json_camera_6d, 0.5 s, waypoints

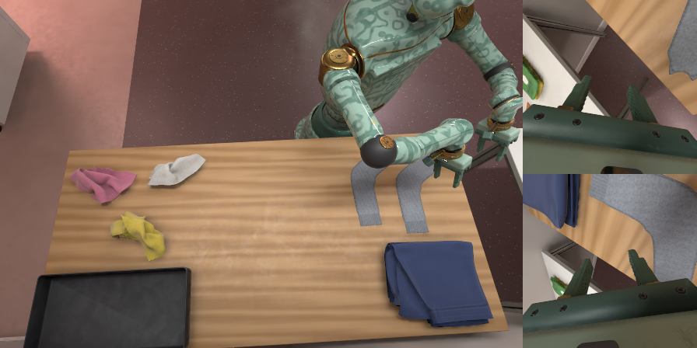R 644 18 1021, 29 70 65, -50 -47 73, 58. L 825 -76 1061, 25 71 65, -43 -52 74, 58. Base. Camera 1108, 0 -36 -93
{"right": {"position": [0.644, 0.018, 1.021], "rotation": [-0.816, 0.536, -0.215, -0.500, -0.468, 0.729], "gripper": 0.058}, "left": {"position": [0.825, -0.076, 1.061], "rotation": [-0.868, 0.466, -0.171, -0.426, -0.522, 0.739], "gripper": 0.058}, "base": [0.000, 0.000, 0.000]}

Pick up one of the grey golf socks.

{"right": {"position": [0.644, 0.018, 1.021], "rotation": [-0.816, 0.537, -0.215, -0.499, -0.468, 0.729], "gripper": 0.058}, "left": {"position": [0.825, -0.075, 1.061], "rotation": [-0.868, 0.467, -0.170, -0.426, -0.523, 0.738], "gripper": 0.058}, "base": [-0.019, -0.010, 0.083]}
